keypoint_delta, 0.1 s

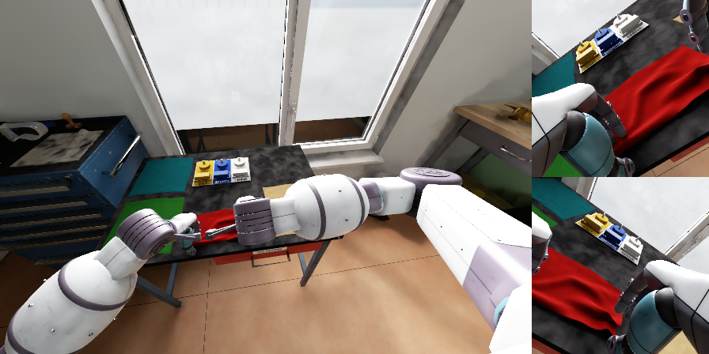R -60 547 309, 0 100 0, -15 0 99, 36, tips 21 30 153, 30 86 155, 6 86 154. L -253 602 273, 2 99 -14, 13 -14 -98, 36, tips 22 -30 153, 30 -86 154, 5 -86 155. Base. Head -10 45. Camera 1427, 0 71 71, 100 0 0

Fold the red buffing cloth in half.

R500500500499500504501500496t500500500i500500500m500500500 L500501497502499495500501503t500500500i500501500m501500500 B500500500 E501500
